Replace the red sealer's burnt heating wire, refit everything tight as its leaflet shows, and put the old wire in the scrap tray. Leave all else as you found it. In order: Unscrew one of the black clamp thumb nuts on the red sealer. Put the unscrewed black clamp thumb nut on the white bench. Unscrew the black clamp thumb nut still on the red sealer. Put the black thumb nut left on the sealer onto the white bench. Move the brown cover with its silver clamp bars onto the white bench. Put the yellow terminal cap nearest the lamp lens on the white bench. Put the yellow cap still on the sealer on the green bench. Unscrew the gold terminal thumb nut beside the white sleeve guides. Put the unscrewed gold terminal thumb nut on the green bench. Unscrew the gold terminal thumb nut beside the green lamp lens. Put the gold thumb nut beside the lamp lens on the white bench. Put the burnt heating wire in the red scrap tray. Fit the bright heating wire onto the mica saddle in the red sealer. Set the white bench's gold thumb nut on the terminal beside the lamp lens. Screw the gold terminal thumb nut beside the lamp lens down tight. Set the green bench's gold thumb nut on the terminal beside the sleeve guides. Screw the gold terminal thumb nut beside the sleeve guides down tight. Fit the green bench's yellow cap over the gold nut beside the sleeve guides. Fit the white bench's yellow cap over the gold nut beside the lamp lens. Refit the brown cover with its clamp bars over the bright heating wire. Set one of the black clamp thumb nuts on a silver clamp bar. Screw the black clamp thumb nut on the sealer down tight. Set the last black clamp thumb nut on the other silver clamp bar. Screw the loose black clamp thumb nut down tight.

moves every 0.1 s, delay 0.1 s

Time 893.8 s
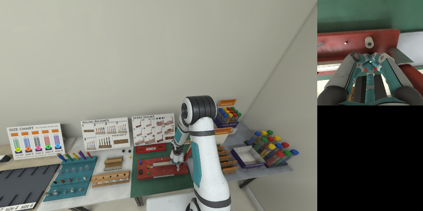C536 R541721353507600500564495423006t500488646i508497645m507508645r494509645l491499645e541561323

R501496499497459500500
R501498499497449500500
R501499499497448500500
R501499499496449501500
R501500499496449501500
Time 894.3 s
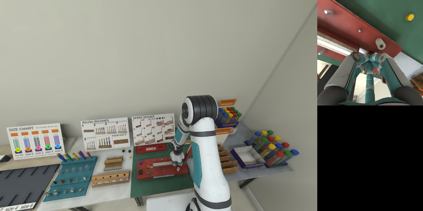C536 R541719352508600500598492483006t500488646i509497646m506510646r494508645l491498645e541560322

R501500499496449501500
R501500499496449500500
R501500499497448500500
R501500499497448501500
R501499499496449501500
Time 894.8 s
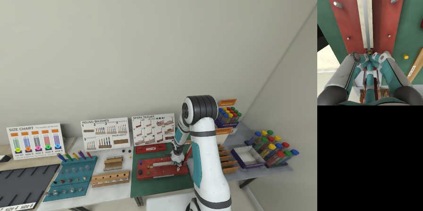C536 R541720352508600500570495571007t500488647i509497646m507510646r494509646l490497645e541560322

R501499499496449500500
R501500499496448500500
R501500499496448501500
R501499500496449501500
R501499500496449501500
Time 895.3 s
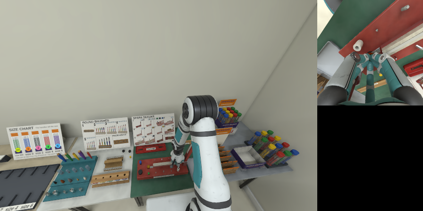C536 R541720352507600499482502598007t500488647i509497646m507510646r494509646l490497645e541560322

R501502500497457500500
R501507499499476500500
R501509499500500500500
R501507500502527500500
R501507500503545500500
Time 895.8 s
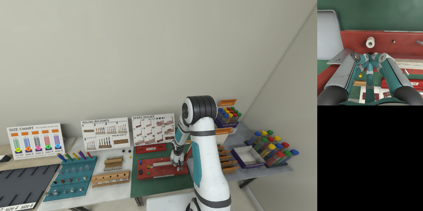C536 R541721353507600499433505574005t500488646i509497645m505508645r494508645l490498645e541561324

R501507500504552499500
R502506500504553499500
R502506500504553499500
R502506500503553499500
R501506500503553499500
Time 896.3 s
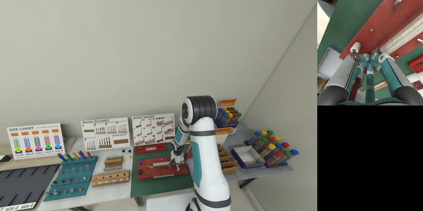C536 R541721353507600500515499599005t500488646i507497645m506507645r495509645l490498645e541561324

R501506500504553499500
R502506500504553499500
R502506500504553499500
R502506500504553499500
R502506500504553499500
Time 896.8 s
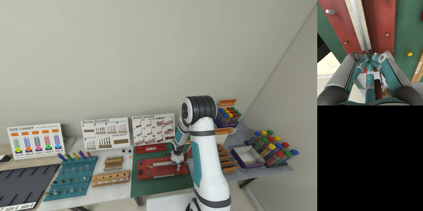C536 R541721353507600500590494544005t500489646i507497645m507508645r495509645l491499645e541561324

R503506500504553499500
R503506500504553499500
R503506500503553499500
R503506499503554499500
R503503499503541499500
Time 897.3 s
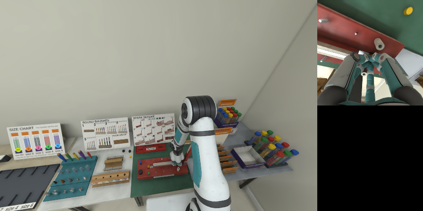C536 R541721353507600499587493452006t500489646i508497645m507508645r495509645l491498645e541561324

R502497498502520499500
R502495499499492500500
R501496499497466500500l503500499
R501497499497452500500l503500499
R501498499497449501500
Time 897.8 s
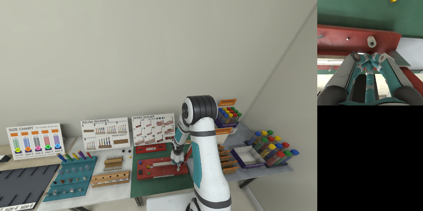C536 R541720352508600499580493441006t500488646i509497646m506509645r494508645l490498645e541560322

R501499499496449501500
R501500499496448500500
R501500499497448501500
R501500499497449501500
R501500499496449501500
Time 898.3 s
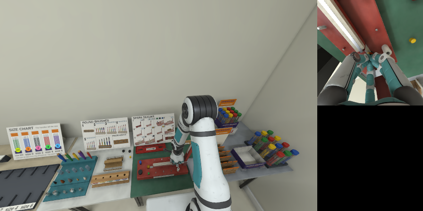C536 R541720352507600500594493532007t500488647i509497646m507510646r494509646l490497646e541560322

R501500499496449500500
R501500499496449500500
R501499499496448501500
R501499499496448501500
R501500499497449501500
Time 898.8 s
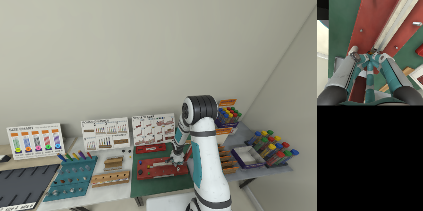C536 R541720352507600499528499596007t500488647i509497646m507510646r494509646l490497646e541560322

R501500499497449501500
R501499500496449500500
R501500500496451500500
R501505500498467500500
R501510499500490500500
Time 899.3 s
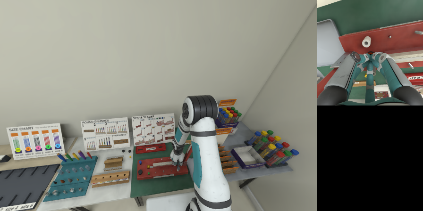C536 R541720352507600499439505579007t500488647i509497646m507510646r493508646l491498645e541560322

R500508499501517500500
R501507500503539500500
R501507500504550500500
R501506500504552499500
R502506500503553499500
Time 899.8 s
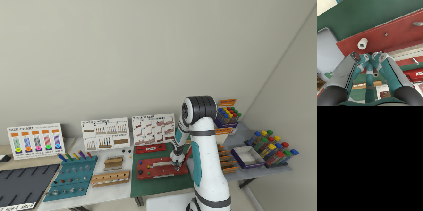C536 R541721353506600500470502595005t500488647i508497645m505508645r494508645l490498645e541561324

R502506500503553500500
R501506500504553500500
R501506500504553499500
R501506500503553498500
R502506501503553499500
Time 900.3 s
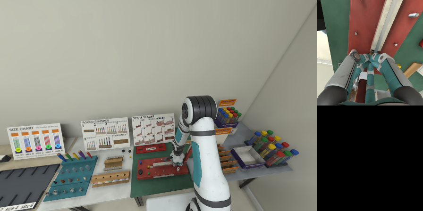C536 R541721353506600500561496580005t500488646i507497645m507507645r495509645l491499645e541561324

R502506501504553499500
R502506500504553499500
R502506500504553499500
R503506500504553499500
R503507500504553499500
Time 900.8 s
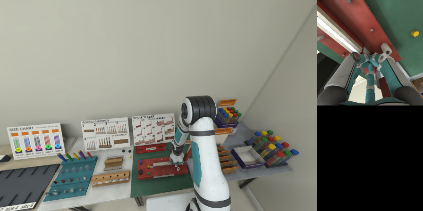C536 R541721353507600499600493496006t500489646i508497645m508507645r495509646l491499645e541561324

R503507499504554499500
R503506499503549499500
R502506499502529499500
hold
hold
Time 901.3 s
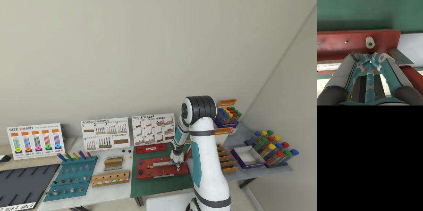C536 R541721353507600499565495424006t500488646i508497645m507508645r494509645l491500645e541561324

R502501499
R502496499499498499500
R502495499498479500500
R501496499497459500500
R501498499497450500500
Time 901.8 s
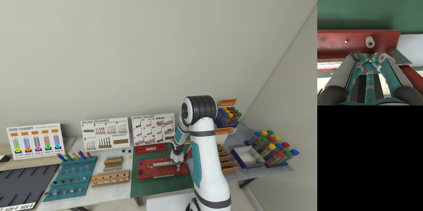C536 R541720352508600499574494433006t500488646i509498646m506509645r494508645l490498646e541560322

R501499499497448501500
R501499499496448501500
R501499499496449501500
R501500499496449501500
R501500499496449501500
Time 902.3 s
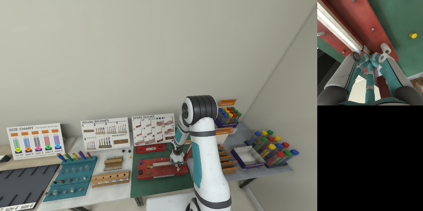C536 R541720352507600500597493521007t500488647i509497646m506510646r493509646l491497646e541560322

R501500499497449500500
R501500499497448500500
R501499499496448501500
R501499499496449501500
R501500500496449501500
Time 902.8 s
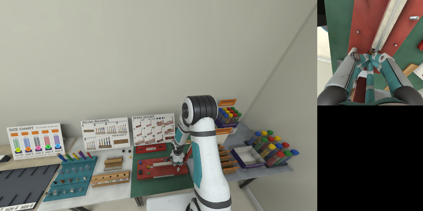C536 R541720352507600500539498592007t500488647i509497646m506510646r494509646l491497646e541560322

R501500499496449500500
R501500499497449500500
R501499499497448501500
R501501500497456501500
R501507500498476500500
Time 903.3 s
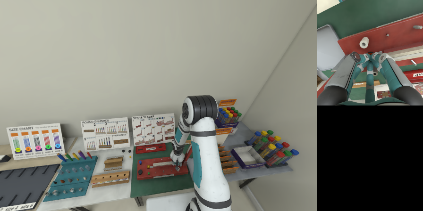C536 R541720352507600499447504585007t500488647i509497646m506510646r493509646l491498646e541560322

R501510500500501500500
R501507500502527500500
R501506499503544499500
R501506499503551499500
R501506500504553499500
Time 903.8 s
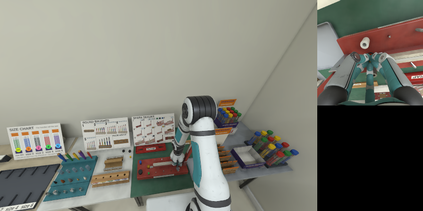C536 R541721353507600499459503591005t500488647i508497645m505508645r494508645l491498645e541561324

R501506500504553500500
R501506500504553500500
R501506500503553499500
R501506501503553498500
R501506501504553499500
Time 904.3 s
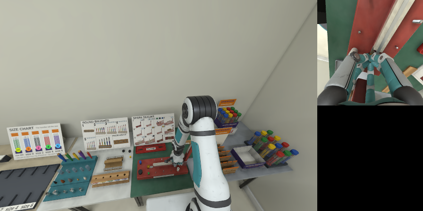C536 R541721353506600500551497586006t500487647i507496645m507507645r496509645l491500645e541561324

R502506500504553499500
R502506501504553499500
R502506501504553499500
R502506501504553499500
R503506501504554499500
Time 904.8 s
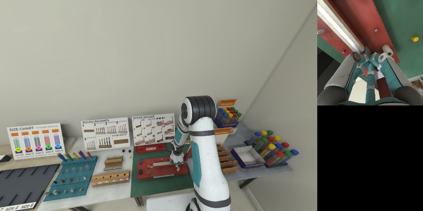C536 R541721353507600500599493508006t500489646i508497645m509506645r496510645l492500645e541561324

R503506500504554499500
R503506500504555499500
R503503500503542499500
R502497499501520499500
R502495499499492500500
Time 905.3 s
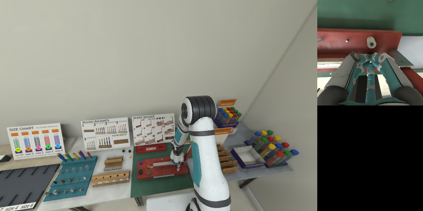C536 R541721353508600499567494426006t500489646i508497645m507508645r497510645l491501645e541561324

R501496499498466500500
R501497499497452500500
R501498499496448501500
R501499499496448501500
R501500499496449501500
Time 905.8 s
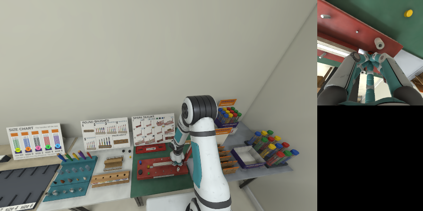C536 R541720352508600499597492475007t500488647i509497646m507510646r494509646l490497646e541560322

R501500499496449501500
R501500499497449501500
R501500499497449501500
R501499499496448500500
R501499499496448500500
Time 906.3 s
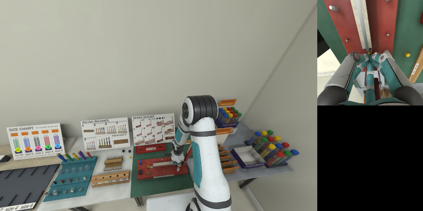C536 R541720352507600500576495565008t500488647i509497646m507510646r494509646l490497646e541560322

R501500499496449501500
R501500499496449501500
R501500499497448501500
R501499499497448501500
R501499500497449500500
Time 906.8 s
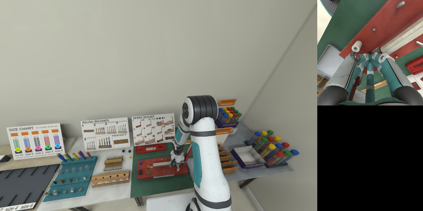C536 R541720352506600499490501599008t500488647i509497646m507510646r494509646l490497646e541560322

R501500500497451500500
R501505500497468500500
R501511500499490500500
R500509499501517500500
R501508499503539500500
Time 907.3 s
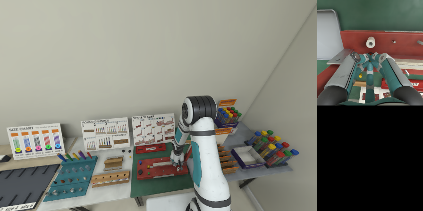C536 R541721353507600499431505572005t500488647i508497645m505508645r494507645l491498645e541561324

R501508500503550499500
R501508500504553499500
R501508500504553499500
R502508500504553500500
R501508501504553500500
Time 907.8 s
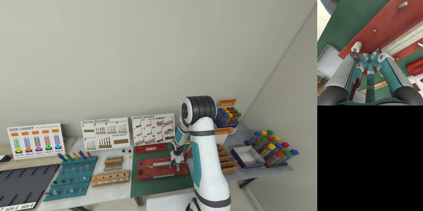C536 R541721353507600500507500600006t500486647i506495644m506507644r496509645l490500645e541561324

R501508501503553499500
R501507501503553498500
R501507501503553499500
R502507501504553499500
R502507500504554499500
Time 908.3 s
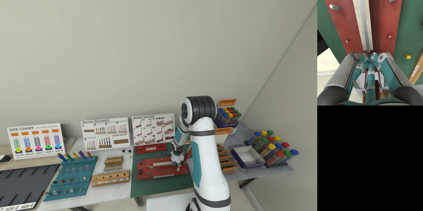C536 R541721353507600499586494552007t500486647i506495644m508505644r498510645l490502644e541561324

R502507501504554499500
R502508502504554499500
R502508501504554499500
R503508500504554499500
R503507500503548499500
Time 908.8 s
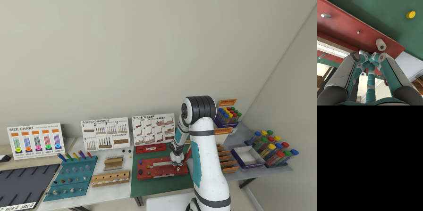C536 R541721353507600500591494459007t500488646i507496644m509506645r498510645l492501644e541561324

R503507499501529499500
R502508499500511499500
hold
hold
R503494499r498497500l501497500
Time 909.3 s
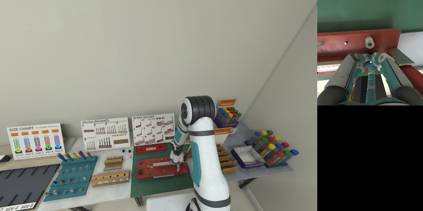C536 R541721353508600499564495424006t500488646i508497645m508507645r498511645l491501644e540561324

R502481500499498500500t500500499i502500500m499503500r496500500l498496501
R501473505499483500500t500495500i507498501m503506501r494504501l493495501
R500471509498465500500t500493500i511496501m505507501r493507501l491495501
R499477515497456500500t500494500m504506501
R498486523497454500500i505498501l495498501
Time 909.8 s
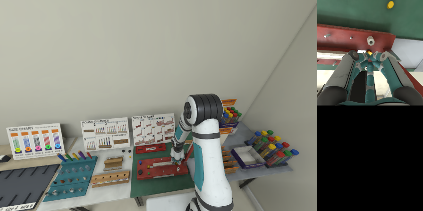C536 R541712355508600500582493443016t500483646i514496646m510513646r491513646l486496646e541555317

R497493529497452500500
R497496531496451500500
R497498532496450500500
R497499532497450500500
R498500531497450500500
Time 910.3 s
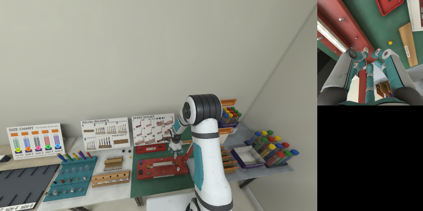C536 R539708370508600500595492529024t500480646i519494647m512516647r488516646l481494646e541557319

R500500531496450500500
R502500532496449500500
R509500525497451500500
R519500516497453500500
R525503509497453500500
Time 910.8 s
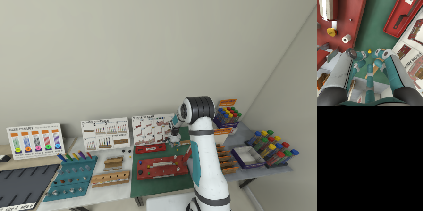C537 R540708386508600500534497594024t500480646i519494647m512516647r488516646l481494646e542563325

R523513504497451500500
R518521502497455500500
R510524501498472499500
R504521500
R500512499500498500500
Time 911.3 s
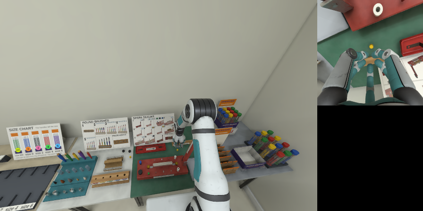C536 R549716390508600501459502591024t500480646i519494647m512516647r488516646l481494646e546569331

hold
R500499499501500500500
hold
hold
R501511499
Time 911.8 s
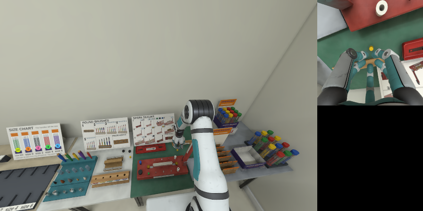C536 R549719389508600501458502591024t500480646i519494647m512516647r488516646l481494646e546571333

R501523499
R502532499
R501533500
R501527499
R501518499
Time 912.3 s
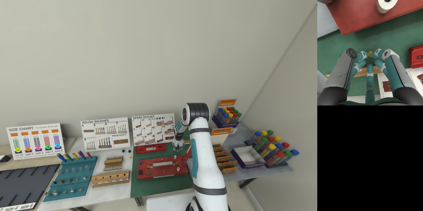C537 R550731390508600501458502591024t500480646i519494647m512516647r488516646l481494646e546580338

R501508499
hold
hold
Rt500501500i498501500m499499500r501499500l501501500
Rt500505500i495502500m497496500r502496500l504502500
hold
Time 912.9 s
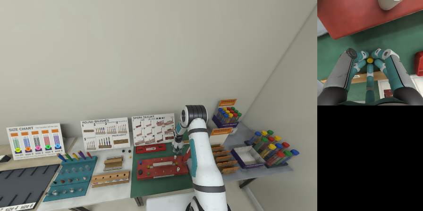C536 R550736390508600501458502591024t500480646i518494647m512516647r488516646l481494646e546584340

Rt500505500i495502500m497496500r503496500l505501500
Rt500505500i495502500m497496500r503496500l505501500
Rt500505500i495502500m497496500r503496500l505501500
Rt500502499i496501498m497497498r502497498l504501498
Rt500506495i489503493m493491493r507491493l510503493
